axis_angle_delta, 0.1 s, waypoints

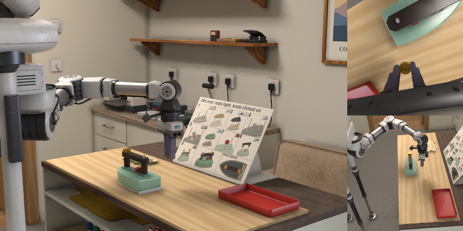R 716 -21 128, -1 0 -100, 19 98 0, 24. Base. Camera -355 -1483 580, 59 79 -17, 80 -60 0

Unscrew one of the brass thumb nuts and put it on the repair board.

position: 2.4 -0.8 -3.5; rotation: -0.01 -0.01 -1.00 36.2; gripper: 1.6
base: 0.0 0.0 0.0
